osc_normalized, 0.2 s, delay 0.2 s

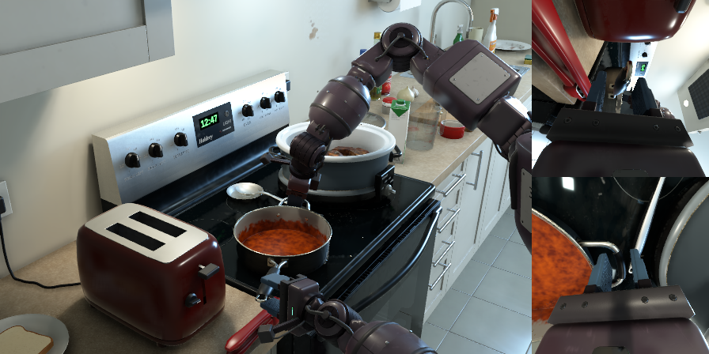R 566 -463 79, 7 -35 -93, -37 -88 30, 31. L 698 -57 91, 55 -82 -15, -6 -21 97, 42. Camera 845 840 778, -14 -89 -43, -99 15 0

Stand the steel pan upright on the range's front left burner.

[-0.007, 0.066, 0.229, 0.001, -0.004, -0.011, -0.51, -0.113, 0.159, 0.079, 0.000, 0.000, 0.000, -0.74]
